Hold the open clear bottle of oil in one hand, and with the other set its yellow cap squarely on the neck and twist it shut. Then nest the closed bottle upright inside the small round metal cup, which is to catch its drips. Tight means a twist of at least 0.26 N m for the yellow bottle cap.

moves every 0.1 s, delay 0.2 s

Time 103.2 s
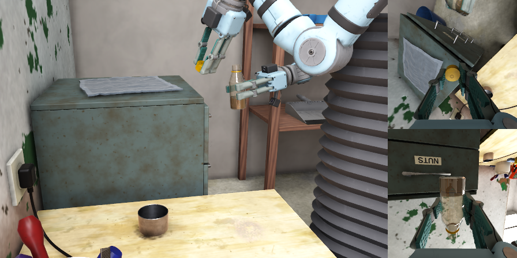C517 R531549504411516458542497409044e623511496 L507525473467588534564547439028e560515419

L512489543498487488500
L514491538496488488500
L516493531495489488500
L518494525495489487500
L520496518494489487500
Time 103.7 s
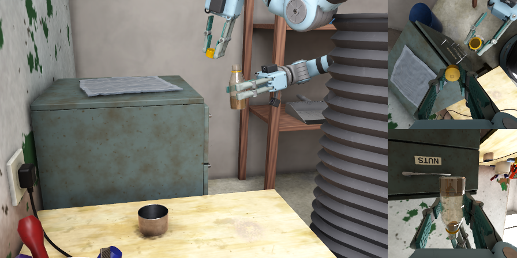C517 R531549504411516458542497409044e624511496 L514519496481596521585526455028e559495443

L521498512493490488500
L520500507493491488500
L518502503494492489500
L515504500495493491500
L510506499497496493500
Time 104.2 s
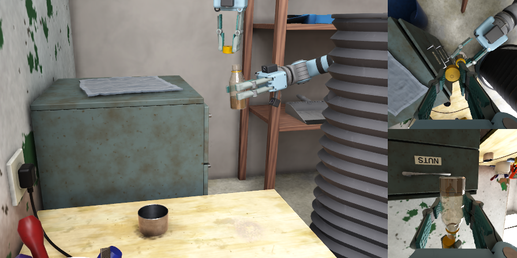C517 R531549504411516458543497410044e623511496 L526518504502600504596499472028e556475453

L505508500498498496500
L501508500
L500505500
hold
hold
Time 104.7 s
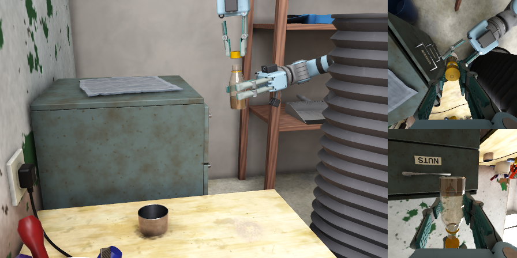C517 R531549504411516458543497410044e623511496 L529521504509600501597492476028e555472453

hold
hold
L500501500
L500503499
L500505499
L501505500
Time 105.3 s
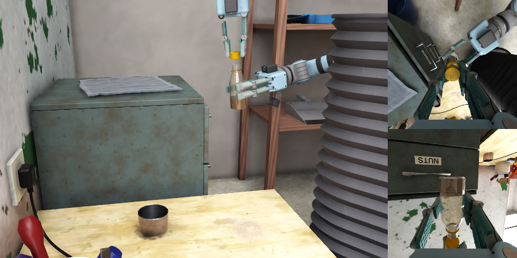C517 R531549504411516458543497410044e623511496 L529522504509600501597492476028e555473453

L501505500
L500505500
L500505500
L501505500
L501505500
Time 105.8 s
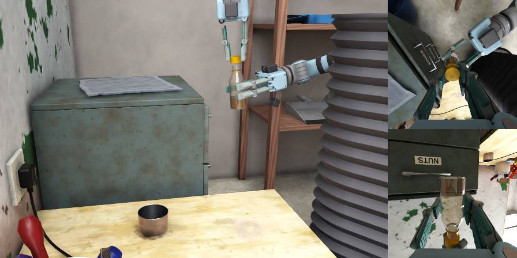C517 R531549504411516458543497410044e623511496 L529525504509600501597492476028e555474453

L500505500
L500506500
L501505500
L501505500
L501505500
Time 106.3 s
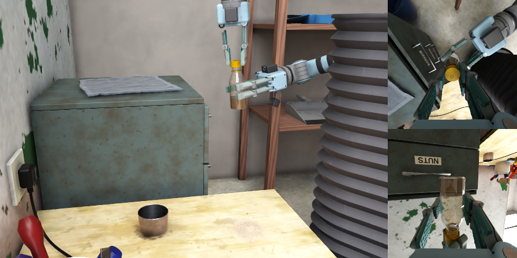C517 R531549504411516458543497410044e623511496 L529528504509600501597492476028e555475452

R500500500500500500500 L500500500
hold
hold
hold
hold
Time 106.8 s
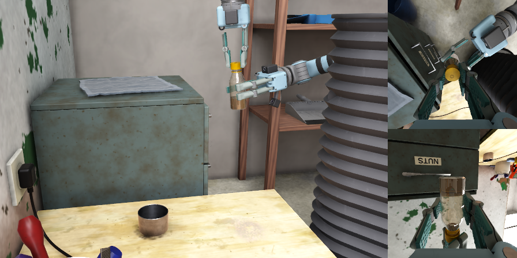C517 R531549504411516458542497410044e623511496 L529529504509600501597492476028e555475452

hold
L500499500501502500490
L500500500501513500500
L500500500502526500500
L500500500504539501500
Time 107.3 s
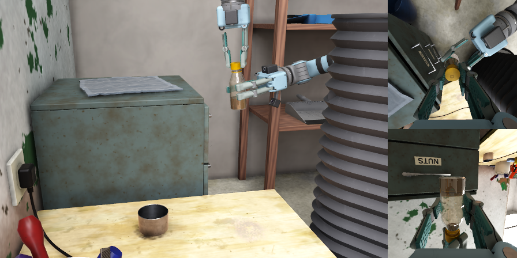C517 R531549504411516458542497410044e623511496 L529529504509600501596492472028e555475452

L500500499505549501500
L500500499504553500500
L500500500504554500500
L501500500505555501500
L501500499505555501500
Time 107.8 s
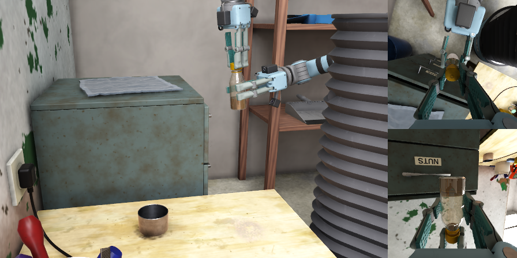C517 R531549504411516458542497410044e623511496 L529529504509600501552497415028e556476452

L501500499504553500500
L500500499504553500500
L500500499504555501500
L500500499504555501500
L500500499504554501500
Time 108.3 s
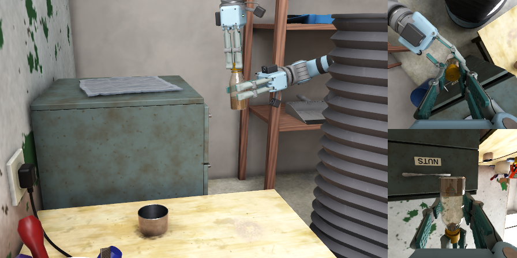C517 R531549504411516458542496410044e623511496 L529529504509600502445507417027e556476452

L500500499504555501500
L500500499504554501500
L500500499504554501500
L500500500504555501500
L500500500504555502500
